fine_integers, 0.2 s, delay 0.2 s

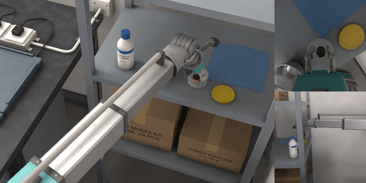R 476 -868 35, 9 -42 -90, -98 -19 0, 30. Camera -289 -269 1045, 59 -28 -76, -43 -90 1
47571,-86762,3486,21736,-17950,4972,2956

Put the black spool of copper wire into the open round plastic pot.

47574,-86767,3265,21890,-18087,4735,3011
